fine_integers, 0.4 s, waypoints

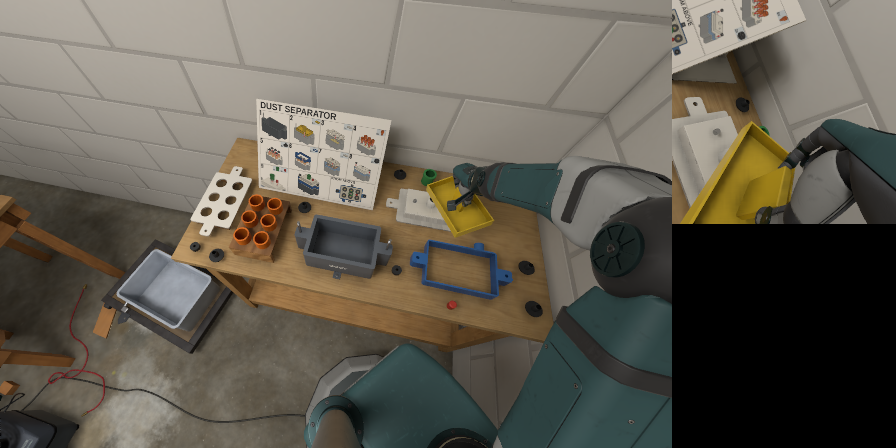R 523 390 196, 25 -14 -96, 49 87 0, 26, tips 15 17 124, 15 73 125, 7 44 66. Base. Head 54 61. Camera -21 227 823, 29 40 -87, 81 -58 0
52307,39010,19568,7239,27679,-994,2648,1486,1705,12394,1542,7283,12526,650,4423,6632,0,0,0,9472,10567

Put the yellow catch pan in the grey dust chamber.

44086,42171,22056,3114,27117,-690,1020,1527,2287,12328,1554,6729,12438,641,4426,6692,1,0,7,9455,10567
